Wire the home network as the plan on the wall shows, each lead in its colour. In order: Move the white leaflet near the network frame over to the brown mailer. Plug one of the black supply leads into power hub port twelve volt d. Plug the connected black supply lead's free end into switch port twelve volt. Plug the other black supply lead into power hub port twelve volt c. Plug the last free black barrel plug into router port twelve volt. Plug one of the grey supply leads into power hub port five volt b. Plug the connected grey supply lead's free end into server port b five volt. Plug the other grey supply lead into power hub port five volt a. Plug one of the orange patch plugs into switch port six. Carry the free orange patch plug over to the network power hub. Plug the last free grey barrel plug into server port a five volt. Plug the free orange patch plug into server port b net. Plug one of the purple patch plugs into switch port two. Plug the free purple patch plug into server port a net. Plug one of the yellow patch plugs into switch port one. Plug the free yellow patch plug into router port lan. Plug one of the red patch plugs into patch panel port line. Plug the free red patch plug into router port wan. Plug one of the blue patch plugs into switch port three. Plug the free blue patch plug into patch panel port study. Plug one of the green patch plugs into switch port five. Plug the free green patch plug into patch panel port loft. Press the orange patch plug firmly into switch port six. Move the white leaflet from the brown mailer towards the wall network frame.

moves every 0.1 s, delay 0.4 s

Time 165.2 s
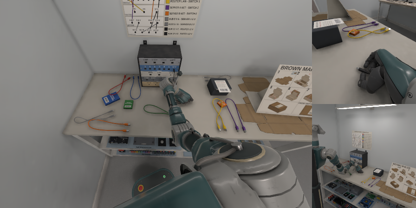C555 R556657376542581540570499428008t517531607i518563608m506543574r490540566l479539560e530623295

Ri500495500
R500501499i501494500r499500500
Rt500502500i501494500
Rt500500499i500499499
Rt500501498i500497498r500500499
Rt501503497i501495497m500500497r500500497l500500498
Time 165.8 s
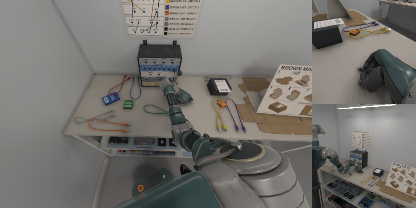C555 R556657376542581540569499428002t517535607i518559608m506543574r491541566l479539560e530623294

R500500499
R500495500t501504499i501495498m500500497r500500497l501500497
R499490500m500500497r500500497
R499485498502499500500m500500497r500500497l501501498
R498485496503499501500t500503499i500497498m500500497r500500497l500500498
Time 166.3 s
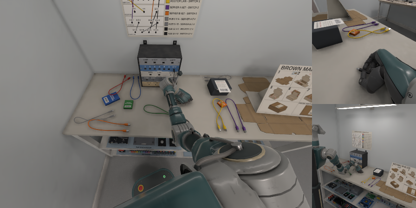C555 R556657376543581540569499428000t517535606i519555608m506543573r490540565l479540559e530623294

R498487497502498501500r500501498l500500498
R499490498502498501500m500501499l500500499
hold
R500497498
R499499499
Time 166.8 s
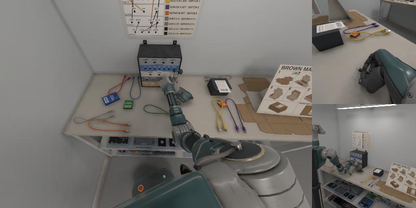C555 R556653376542580543570501429000t518535606i519555608m506543568r490540561l479540555e531624293

R499499499
Rm500500501r500500501l500500501
hold
R499498498502497502500t500505498i501495497r500501500
R499495496507493506500i501494497m500500498r500501498l500501498
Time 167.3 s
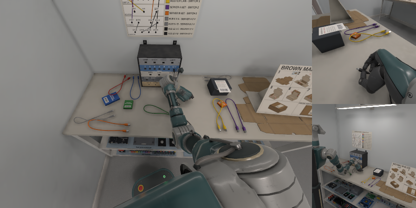C555 R556650375540580545571503430000t518535606i519555608m506544567r490541560l479540554e531624292

R498492494511489509500m500500497r500501497l501501498
R498491493511487511500l501501498
R497490493511487511500m500501498r500501498l500501498
R497490494511487512500
R497490494510487512500
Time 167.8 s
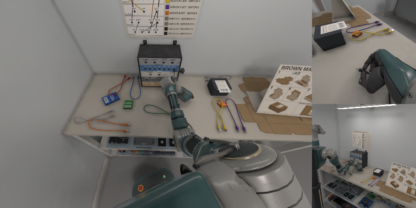C555 R555649375533579552575511435000t517535606i519555608m506544566r490542559l478541554e532626289

R497490494509487512500e520507480
R497490495509487512500e533504482
R498491496509487513500t501506497m500500499r499500499e538501483
R497492496508487514500t501507497i502493496e528501484
R497493497507487514500t501508496i502492495e516501485
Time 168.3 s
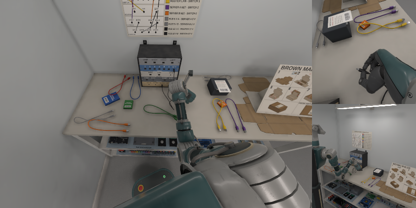C555 R552644373502571570583538458000t517535607i519555608m506545564r490543557l478542551e536632275

R496493498506488515500t501505498i501494497r500501499e509501488
R497493498506489516500
R497494498505490517500
R497494499504491518500t500506497
R496495500503492519500
